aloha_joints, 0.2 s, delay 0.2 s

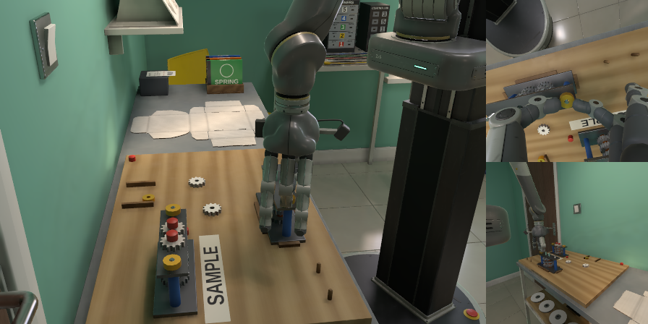R joints -26 42 -12 110 8 35 -56, 547 139 115, -1 0 -100, 65 76 0, 18, tips 0 -22 158, 30 108 170, 0 19 161, -30 107 169. Torso joints 847. Base. Camera 1016 761 555, -46 -78 -43, -86 51 0
[-0.455, 0.732, -0.215, 1.922, 0.142, 0.607, -0.984, 0.12, 0.000, -0.022, 0.158, 0.030, 0.108, 0.170, 0.000, 0.019, 0.161, -0.030, 0.107, 0.169, 0.847, 0.000, 0.000, 0.000]

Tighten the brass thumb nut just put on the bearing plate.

[-0.633, 0.769, -0.430, 1.927, 0.396, 0.663, -0.394, 0.02, 0.000, -0.010, 0.151, 0.030, 0.102, 0.174, 0.000, -0.001, 0.149, -0.030, 0.095, 0.176, 0.847, 0.000, 0.000, 0.000]
